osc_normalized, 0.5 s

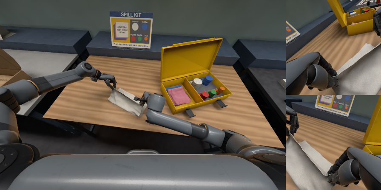R 446 8 100, -2 38 -92, 98 -19 -10, 0, tips 16 38 125, 24 51 125, 6 50 126, -14 43 56. L 577 223 101, -23 -15 -96, -69 72 5, 0, tips 16 -41 124, 24 -52 125, 6 -51 124, -14 -43 56. Base. Head 0 55. Camera 122 0 656, 57 0 -82, 0 -100 0

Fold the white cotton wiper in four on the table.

[0.169, -0.101, -0.234, 0.031, 0.163, -0.091, 1.00, 0.000, 0.000, 0.000, 0.000, 0.000, 0.000, 0.000, 0.000, 0.000, 0.000, 0.000, 0.000, 0.148, -0.090, -0.226, 0.114, 0.126, 0.071, 1.00, 0.000, 0.000, 0.000, 0.000, 0.000, 0.000, 0.000, 0.000, 0.000, 0.000, 0.000, 0.000, 0.000, 0.000, 0.000, 0.000, 0.000]
